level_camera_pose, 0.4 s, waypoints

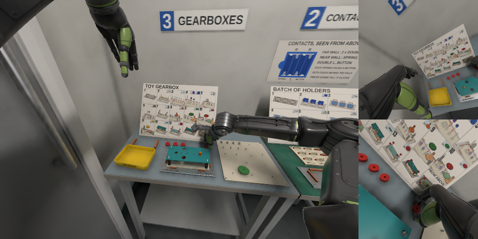R 146 437 496, 2 100 -1, -4 1 100, 17, tips 15 29 124, 24 61 126, 6 62 125, -10 43 56, -22 42 51. L -139 57 389, 0 100 -1, 10 -1 -100, 96, tips 15 12 123, 21 -106 124, 4 -106 125, -13 -107 122, -28 -104 102. Base. Camera 445, 0 50 87, 100 0 0
R536609374502600499496501600017t500500500i500500500m500500500r500500500l500500500 L465514347500600499510499400096t500500500i500500500m500500500r500500500l500500500 B500500500

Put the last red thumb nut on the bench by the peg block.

R536609374502600499496501600015t500499500i500501500m500501500 L469519348500600499508499400096
